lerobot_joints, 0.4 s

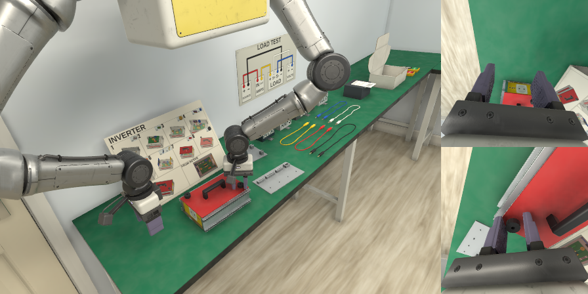R joints -37 14 -43 98 -19 -63 99, -1 -82 84, 0 -1 -100, 74 67 0, 29. L joints -13 56 -80 119 -5 -62 -7, 8 251 158, 0 -1 -100, 100 -6 0, 60. Torso joints 683. Base. Camera -550 444 694, 66 -55 -52, -68 -72 -10
{"right_j1.pos": -37.3, "right_j2.pos": 13.7, "right_j3.pos": -43.4, "right_j4.pos": 97.7, "right_j5.pos": -18.7, "right_j6.pos": -62.7, "right_j7.pos": 99.1, "right_grip.pos": 31, "left_j1.pos": -12.5, "left_j2.pos": 55.8, "left_j3.pos": -79.9, "left_j4.pos": 119.1, "left_j5.pos": -4.5, "left_j6.pos": -62.0, "left_j7.pos": -7.1, "left_grip.pos": 63, "t1.pos": 682.6, "forward.pos": 0.0, "left.pos": 0.0, "turn_left.pos": 0.0}

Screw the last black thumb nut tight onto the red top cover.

{"right_j1.pos": -24.6, "right_j2.pos": 22.9, "right_j3.pos": -62.8, "right_j4.pos": 97.6, "right_j5.pos": -13.2, "right_j6.pos": -67.2, "right_j7.pos": 61.9, "right_grip.pos": 31, "left_j1.pos": -12.6, "left_j2.pos": 55.8, "left_j3.pos": -79.9, "left_j4.pos": 119.1, "left_j5.pos": -4.5, "left_j6.pos": -62.0, "left_j7.pos": -7.1, "left_grip.pos": 63, "t1.pos": 682.6, "forward.pos": 0.0, "left.pos": 0.0, "turn_left.pos": 0.0}
